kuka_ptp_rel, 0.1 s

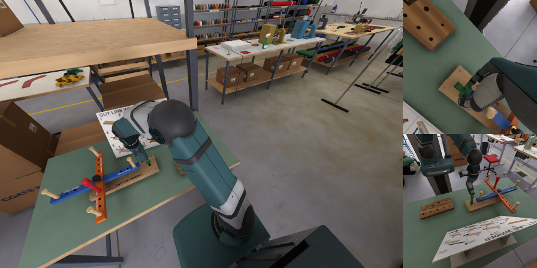R joints -30 30 97 54 -153, 528 241 143, 59 3 -81, -81 -5 -59, 15, tips 15 25 124, 15 66 125, 7 45 63. Torso joints 651. Base. Head -25 47. Camera 12 138 753, 62 -29 -73, -43 -90 0

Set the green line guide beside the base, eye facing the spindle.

PTP_REL {A1 0.03, A2 0.12, A3 0.09, A4 0.02, A5 -0.39}
GRIP(0.0)
